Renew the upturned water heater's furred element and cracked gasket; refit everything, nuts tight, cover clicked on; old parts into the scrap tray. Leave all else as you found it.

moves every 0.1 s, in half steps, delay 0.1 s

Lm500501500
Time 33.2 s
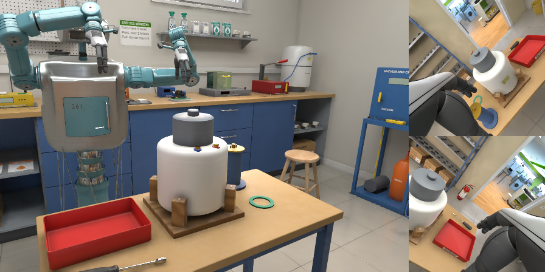C516 R408515520500600500539500408096t515488623i521606624m504606625e330484524 L475525587500600500461500592096t515512623i521394624m504394625e483527660

L482502480500504500500t500494501i500506501m500506500
L453506446500512500500t500489501i500511501m500512500
L432508422500516500500t500489501i500512501m500512500
L428508416500518500500t500487500i500512500m500512500
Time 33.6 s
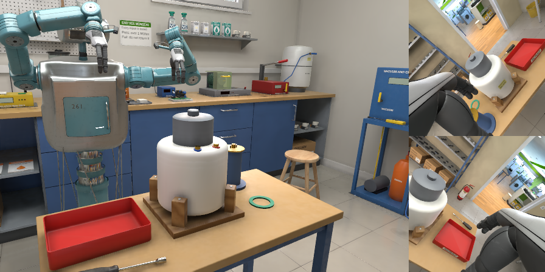C516 R408515520500600500539500408096t515488623i521606624m504606625e330484524 L469526580500600500466500594087t515504624i521403626m504402625e484525656

L428508418500518500500t500488500i500511500m500512500e515454428
L428508420498518500500t500493500i500504500m500503500e507448429
L430506420498518500500t501473498i500517499m500510499e505454421
L430508418498518500500t500497500i500503500m500503500
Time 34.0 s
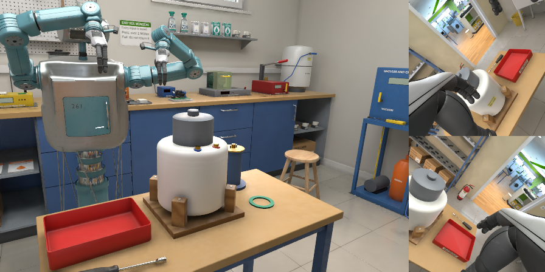C516 R408515520500600500539500408096t515488623i521606624m504606625e330484524 L453528563501600500478500598064t515492624i521413626m504413625e488515640

L428508416500518502500t501482498i500512499m500508499
L428508418500518502500t499510500i500495500m500500501e486450419
L428508418498518500500m500499500e480456418
L430508418498518500500e475468410
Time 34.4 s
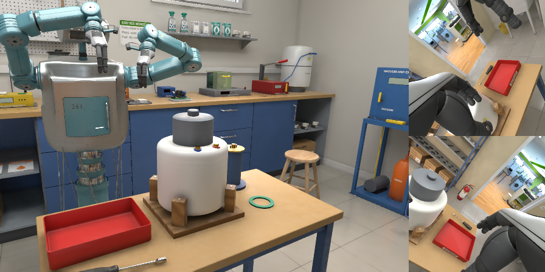C516 R408515520500600500539500408096t515488623i521606624m504606625e330484524 L438529546500600501491499600047t516482624i521421625m504418625e486505621

L430508418498518502500m500499500e469474409
L430508418498518500500e462464421
L441506433498516500500
L468502463
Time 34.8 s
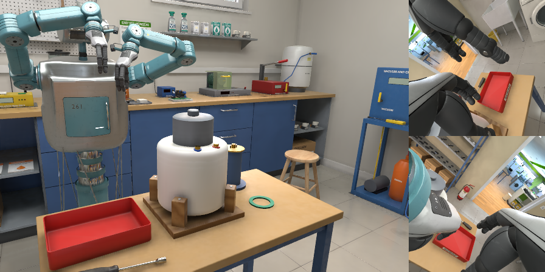C516 R408515520500600500539500408096t515488623i521606624m504606625e330484524 L423531529501600501504499600058t515490624i521417625m504417625e479498603

hold
hold
hold
hold
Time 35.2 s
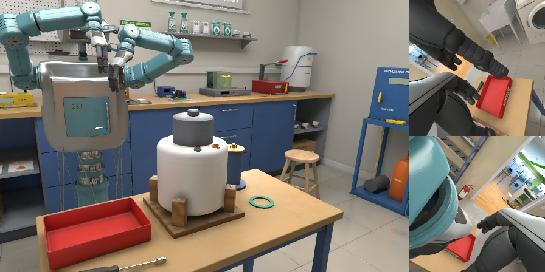C516 R409515520500600500539500408096t515488623i521606624m504606625e330484524 L420531527500600500507500600058t515490624i521417625m504417625e476496598

hold
R500502500
R498504498504502498500
R493508495505504493500
R489512493509504491500
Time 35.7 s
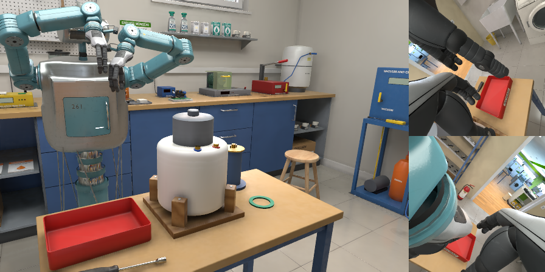C516 R408515520501600501538501408096t515488623i521606624m504606625e329485524 L420531527500600500507500600058t515490624i521417625m504417625e477496598

R487516493511506489500
R485520493515510489500e468512479
R481524492519512486500e460512478
R475528492523514484500
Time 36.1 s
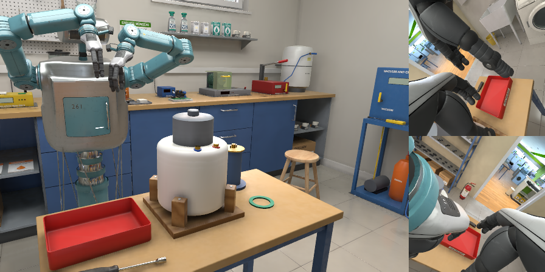C516 R406518518509599509534505406096t515488623i521606624m504606625e324487520 L420531526500600500507500600058t515490624i521417625m504417625e477496599

R469534495526516481500
R468538501534518479500e439534468
R467544517548520477500e433536470
R472540541564520476500e431538474
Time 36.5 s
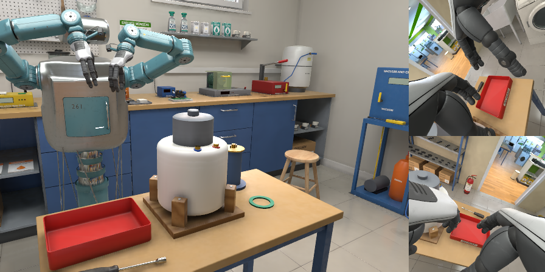C516 R401525518525594525525519405096t515488623i521606624m504606625e313493514 L420531526500600500507500600058t515490624i521417625m504417625e477496599

R483526558576518475500e438538480
R494504567582516476500e450536485
R502482568586516478500e459534488
R506460560590520477500e459530492
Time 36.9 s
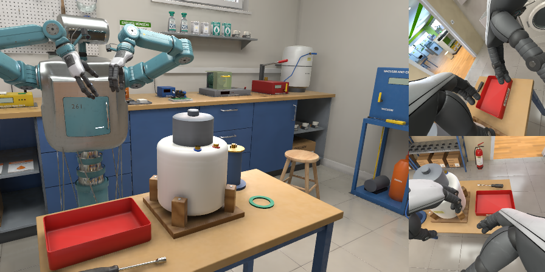C516 R398530531546564562520560423096t515488623i521606624m504606625e300501510 L420531526500600500507500600058t515490624i521417625m504417625e477496599

R508444545596524479500e459530494
R510428525601528480500e463530493
R514416501603532482500e465526495
R519408472603536484500e472528497
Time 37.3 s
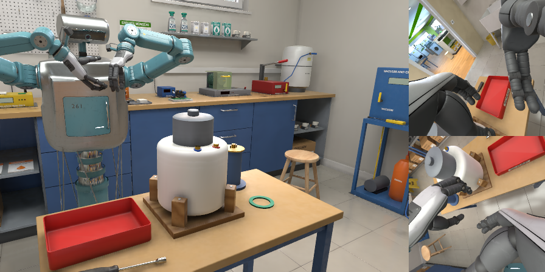C516 R400516541565504576524593474096t515488623i521606624m504606625e292507508 L420531526500600500507500600058t515490624i521417625m504417625e477496599

R525402443603540486500e484522498
R526400417605540488500e490520497
R526410393606540490500e496518496
R524428369608542492500e504516496
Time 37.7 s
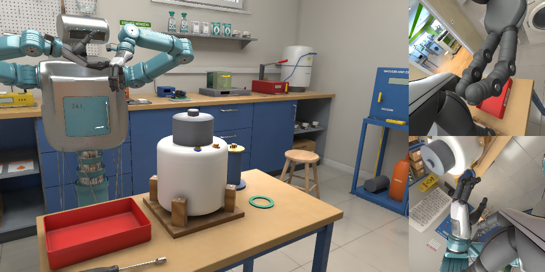C516 R405494529579450536537586536096t515488623i521606624m504606625e288511508 L420531527500600500507500600058t515490624i521417625m504417625e477496599

R516448354608542494500e502508498
R507472345608542496500e500510498
R499500343606542498500e504516496
R492528348609538502500
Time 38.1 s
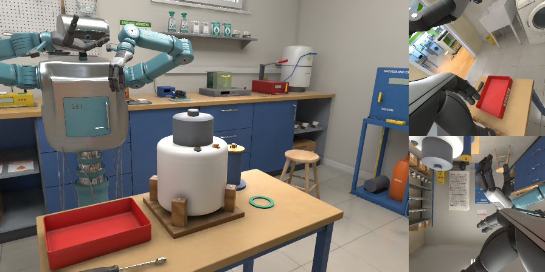C516 R408482497576444467559537572096t515488623i521606624m504606625e288513507 L420531527500600500507500600058t515490624i521417625m504417625e477496599

R485554359609536504500
R476570378607534504500e504512498
R472588400603530506500e502514498
R472600420601526508500e504514498
